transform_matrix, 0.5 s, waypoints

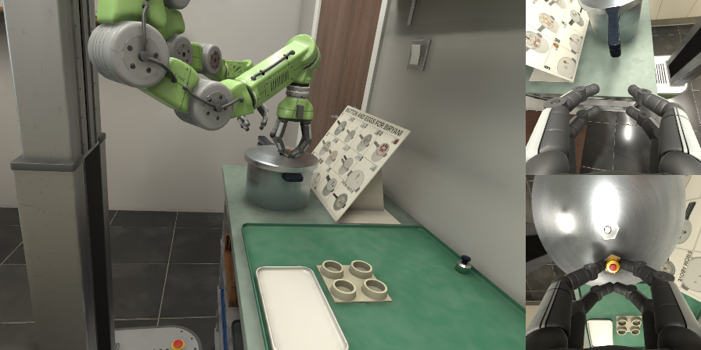R 428 24 166, 0 0 -100, 100 -2 0, 18, tips 18 -17 146, 18 17 146, -18 6 142, -18 -6 142. L 403 443 152, 12 -66 -74, -99 -2 -14, 40, tips 18 28 147, 18 -28 147, -18 -28 146, -18 28 146. Base. Camera 163 -843 409, 21 92 -33, 98 -19 10
right matrix: 0.021 1.000 0.001 0.428 1.000 -0.021 0.003 0.024 0.003 0.000 -1.000 0.166; gripper: 0.018; thumb: 0.018 -0.017 0.146; index: 0.018 0.017 0.146; middle: -0.018 0.006 0.142; ring: -0.018 -0.006 0.142
left matrix: -0.076 -0.990 0.118 0.403 -0.750 -0.021 -0.661 0.443 0.657 -0.139 -0.741 0.152; gripper: 0.040; thumb: 0.018 0.028 0.147; index: 0.018 -0.028 0.147; middle: -0.018 -0.028 0.146; ring: -0.018 0.028 0.146
base: 0.000 0.000 0.000

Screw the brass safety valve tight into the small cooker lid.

right matrix: -0.179 0.984 -0.003 0.432 0.984 0.179 0.000 0.024 0.000 -0.003 -1.000 0.170; gripper: 0.022; thumb: 0.018 -0.019 0.147; index: 0.018 0.020 0.147; middle: -0.018 0.009 0.143; ring: -0.018 -0.009 0.143
left matrix: -0.076 -0.990 0.118 0.403 -0.750 -0.021 -0.661 0.443 0.657 -0.138 -0.741 0.152
